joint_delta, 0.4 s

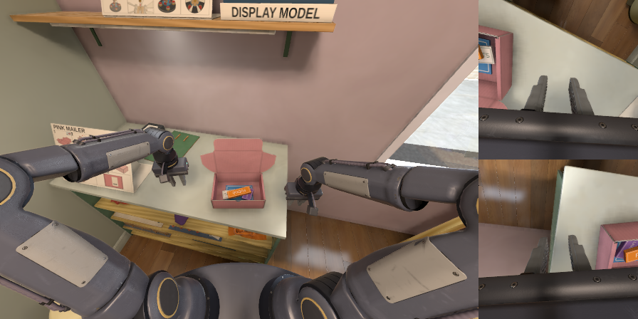R joints -17 10 -13 124 -26 44 21, 368 -218 129, 11 1 -99, 0 100 1, 28. L joints 18 18 25 104 -31 64 28, 432 243 173, 3 0 -100, -13 99 0, 30. Torso joints 543. Base. Head 0 46. Camera 53 0 698, 70 0 -72, 0 -100 0

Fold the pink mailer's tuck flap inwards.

R634583587430791421255496 L376525536412484578590500 B500500500
